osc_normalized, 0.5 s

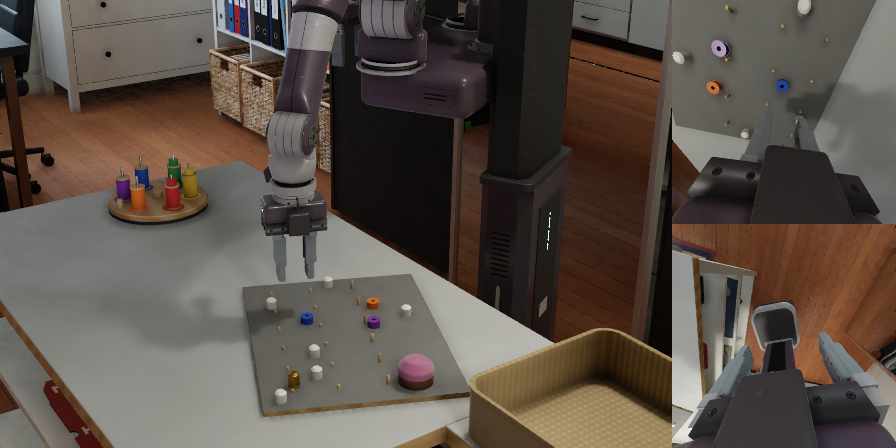R 327 -123 217, 0 0 -100, 0 -100 0, 94. L -9 644 84, 1 -1 -100, 73 68 0, 34. Base. Camera -808 1871 789, 47 -79 -39, -86 -50 -1

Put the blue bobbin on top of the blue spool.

[-0.001, 0.000, 0.000, 0.000, 0.000, 0.000, -1.00, -0.174, 0.113, -0.179, 0.001, -0.002, 0.161, 0.26, 0.000, 0.000, 0.000]
